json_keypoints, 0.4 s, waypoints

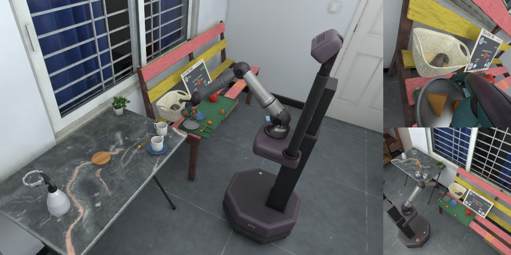R 680 -69 667, 1 0 -100, 66 -75 0, 96, tips 15 -24 116, 21 116 119, 4 116 120, -12 112 119, -28 107 100. Base. Camera -6 1347 1771, 33 -71 -62, -88 -46 7
{"arm": {"points": [678.7, -68.9, 787.0, 641.0, -25.4, 666.8, 718.1, -112.0, 667.2], "thumb": [15.5, -24.1, 116.4], "index": [21.5, 115.7, 118.6], "middle": [4.0, 115.5, 120.3], "ring": [-12.2, 112.0, 118.8], "little": [-28.4, 107.0, 100.1]}, "base": [0.0, 0.0, 0.000]}

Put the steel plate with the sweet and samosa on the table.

{"arm": {"points": [664.1, 30.6, 852.7, 621.8, 71.0, 732.9, 706.7, -8.1, 732.4], "thumb": [13.0, -21.2, 117.1], "index": [20.5, 104.6, 122.7], "middle": [4.1, 110.4, 121.7], "ring": [-11.6, 108.0, 119.9]}, "base": [0.0, 0.1, 0.000]}
